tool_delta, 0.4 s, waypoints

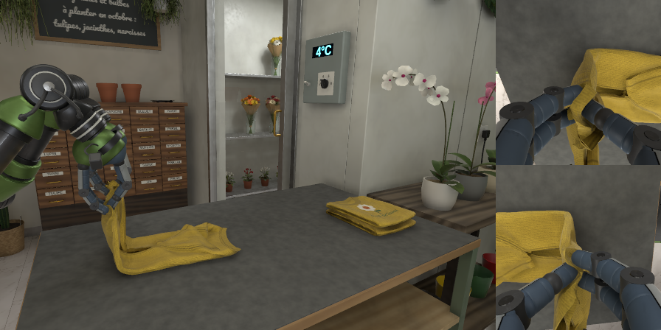R -284 209 566, -5 99 10, -90 0 -43, 0, tips 0 -9 145, 12 3 147, -12 4 146. L -328 209 677, 3 99 -10, 95 0 32, 0, tips 0 9 144, 12 -4 146, -12 -5 146. Base. Camera 1166, 0 22 98, 100 -1 0

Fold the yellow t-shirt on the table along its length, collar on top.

R501461476496500502500t500523487i500481490m500483490 L499539477504500499500t500480489i500517490m500519490 B500500500
